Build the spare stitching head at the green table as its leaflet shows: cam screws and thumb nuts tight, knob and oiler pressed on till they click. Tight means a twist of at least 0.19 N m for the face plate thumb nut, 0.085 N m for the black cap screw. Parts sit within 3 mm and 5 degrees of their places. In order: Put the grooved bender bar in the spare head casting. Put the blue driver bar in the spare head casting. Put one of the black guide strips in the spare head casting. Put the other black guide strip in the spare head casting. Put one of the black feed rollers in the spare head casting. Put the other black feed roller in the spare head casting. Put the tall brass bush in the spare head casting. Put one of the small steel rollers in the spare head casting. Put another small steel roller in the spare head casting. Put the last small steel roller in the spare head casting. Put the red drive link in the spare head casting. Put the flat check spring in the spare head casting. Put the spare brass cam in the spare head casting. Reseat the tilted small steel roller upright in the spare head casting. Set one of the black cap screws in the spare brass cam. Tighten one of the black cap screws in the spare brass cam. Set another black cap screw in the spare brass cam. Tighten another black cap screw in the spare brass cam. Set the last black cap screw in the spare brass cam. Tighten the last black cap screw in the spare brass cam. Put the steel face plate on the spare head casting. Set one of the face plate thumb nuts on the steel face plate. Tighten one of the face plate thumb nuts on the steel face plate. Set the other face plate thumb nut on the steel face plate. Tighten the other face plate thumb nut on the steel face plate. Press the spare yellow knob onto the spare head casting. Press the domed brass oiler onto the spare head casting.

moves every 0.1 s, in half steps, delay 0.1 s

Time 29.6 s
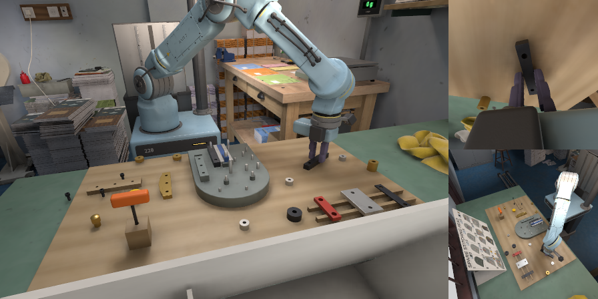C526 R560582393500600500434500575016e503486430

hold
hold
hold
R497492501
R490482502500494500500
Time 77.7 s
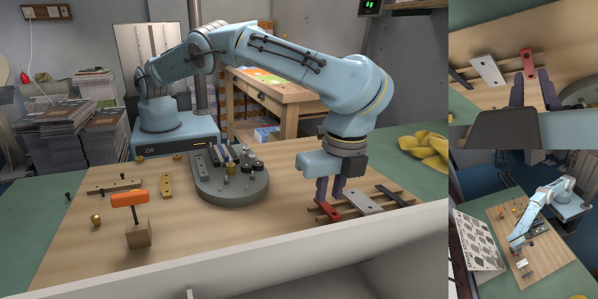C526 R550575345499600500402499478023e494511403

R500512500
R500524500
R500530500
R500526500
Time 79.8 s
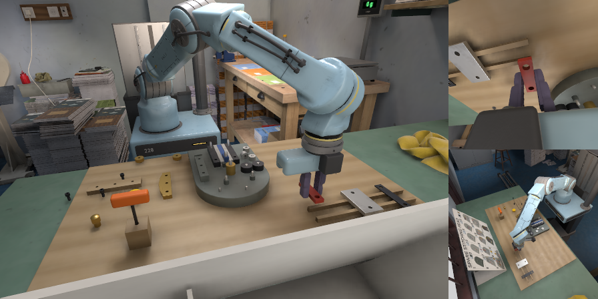C526 R541576352500600500403500478017e485497404

R418470562
R412468568
R411468570
R412474568
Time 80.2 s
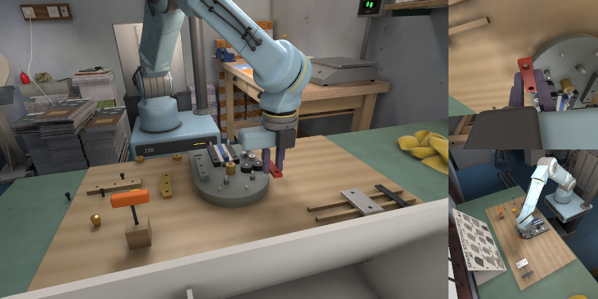C526 R523569366500600499402500478017e471476412

R417484564
R428494555
R454506533
R479512514
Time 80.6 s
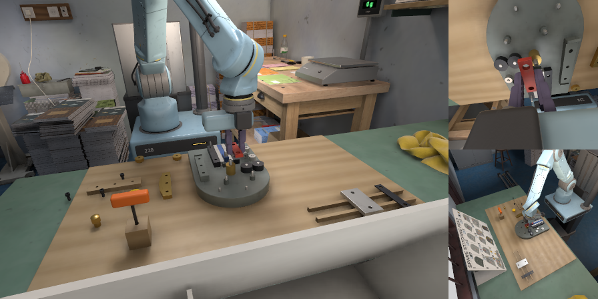C526 R505566380500600499402500478017e459463422

hold
hold
hold
hold
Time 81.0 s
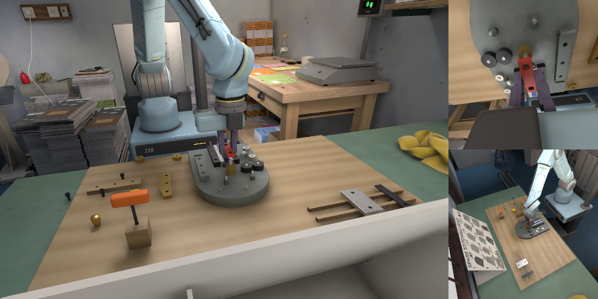C526 R503567381499600500402499478017e458462423

R500506500
R500514500
R499514497
R498510499
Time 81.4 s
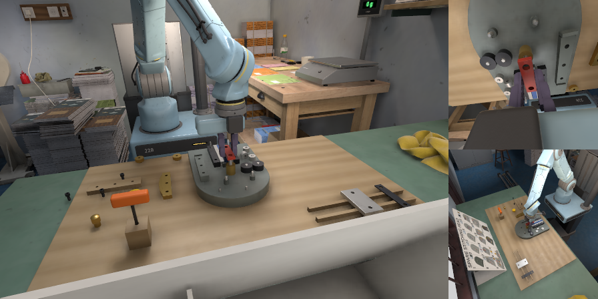C526 R503569381499600500403499478017e459463422

R500514500
R502520501
R500514500
hold
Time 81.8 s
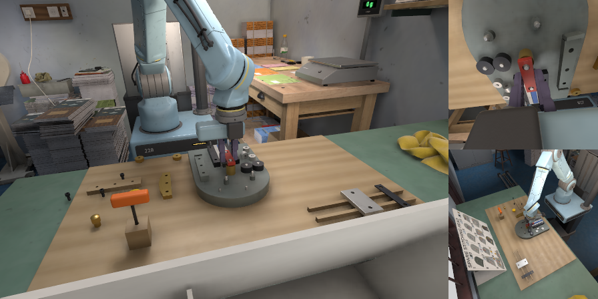C526 R503573381499600500403499478017e460464421

hold
R500500500500500500510
R500500500500500500506
hold
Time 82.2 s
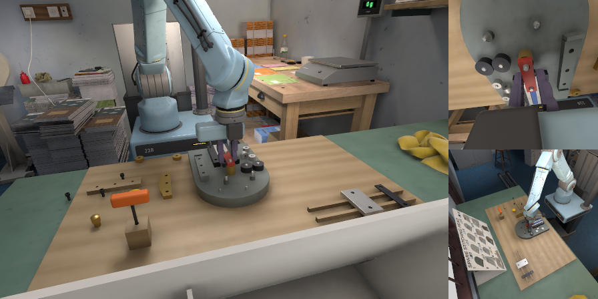C526 R502573381499600500403499478023e460464420

hold
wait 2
R502490501
R504480500
R511466496
